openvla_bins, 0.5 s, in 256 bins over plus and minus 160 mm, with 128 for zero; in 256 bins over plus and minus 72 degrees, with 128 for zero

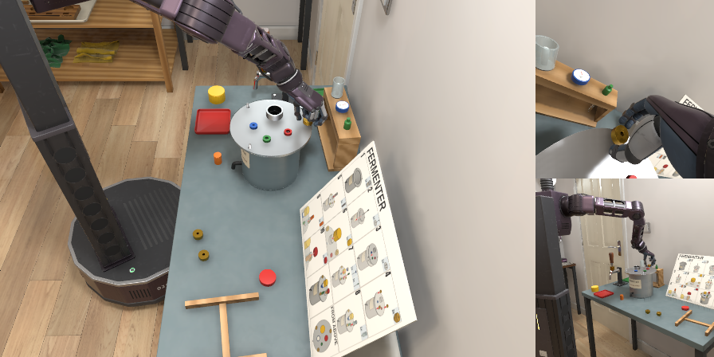R 106 -156 1155, -2 65 76, 95 25 -19, 34, tips 12 16 104, 20 63 106, 5 63 105, -8 34 52, -18 34 48. Base. Camera 1722, 1 -65 -76

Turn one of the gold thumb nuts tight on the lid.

126 127 130 129 83 75 109 128 128 128 128 128 128 128 128 128 128 128 130 128 128 129 128 128 128
